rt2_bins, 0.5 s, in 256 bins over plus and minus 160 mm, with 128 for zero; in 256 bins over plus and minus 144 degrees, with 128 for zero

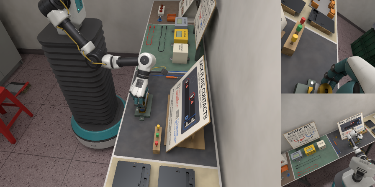R 487 -436 91, 0 0 -100, -30 -95 0, 21, tips 14 28 124, 24 64 126, 6 63 125, -10 43 56, -22 42 51. Base. Camera 624 -1134 877, -14 69 -71, 99 15 -5

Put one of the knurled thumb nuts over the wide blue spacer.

0 129 126 128 128 128 165 173 125 110 132 130 142 131 128 137 130 128 128 128 128 128 128 128 128 128
